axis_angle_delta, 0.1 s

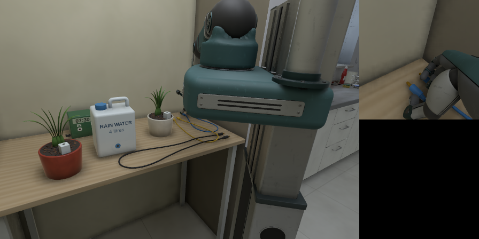R 262 -723 20, 47 -17 -87, -35 -94 -1, 22, tips 17 21 107, 17 72 108, 6 44 74. Base. Camera 89 574 466, 14 -92 -35, -99 -17 4

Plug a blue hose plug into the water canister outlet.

position: 0.0 -0.3 -1.8; rotation: -0.85 0.02 -0.53 0.3; gripper: 1.8; thumb: 0.0 0.2 0.0; index: 0.0 -0.5 0.0; middle: 0.0 0.0 0.0
base: 0.0 0.0 0.0
